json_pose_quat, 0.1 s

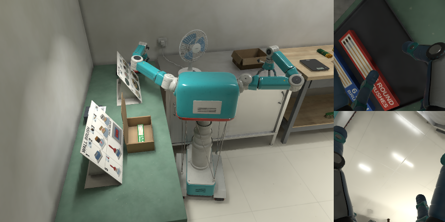R 232 -467 135, 2 -1 -100, 0 -100 1, 126, tips 0 -73 123, 94 0 110, 0 72 123, -94 0 110. L 618 554 72, 44 12 -89, 32 -95 2, 50, tips 0 31 123, 96 0 108, 0 -32 123, -91 0 113. Base. Camera -1435 160 1045, 79 7 -60, 7 -100 -2
{"right": {"position": [0.232, -0.467, 0.135], "rotation": [0.003, 1.000, -0.002, 0.009], "gripper": 0.126, "thumb": [0.000, -0.073, 0.123], "index": [0.094, 0.000, 0.110], "middle": [0.000, 0.072, 0.123], "ring": [-0.094, 0.000, 0.110]}, "left": {"position": [0.618, 0.554, 0.072], "rotation": [0.026, -0.959, -0.159, -0.234], "gripper": 0.050, "thumb": [0.000, 0.031, 0.123], "index": [0.096, 0.000, 0.108], "middle": [0.000, -0.032, 0.123], "ring": [-0.091, 0.000, 0.113]}, "base": [0.000, 0.000, 0.000]}

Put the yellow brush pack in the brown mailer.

{"right": {"position": [0.232, -0.468, 0.135], "index": [0.097, 0.000, 0.107], "ring": [-0.096, 0.000, 0.109]}, "left": {"position": [0.617, 0.563, 0.055], "rotation": [0.029, -0.959, -0.214, -0.184], "gripper": 0.049, "index": [0.096, 0.000, 0.109], "middle": [0.000, -0.031, 0.123], "ring": [-0.096, 0.000, 0.109]}}
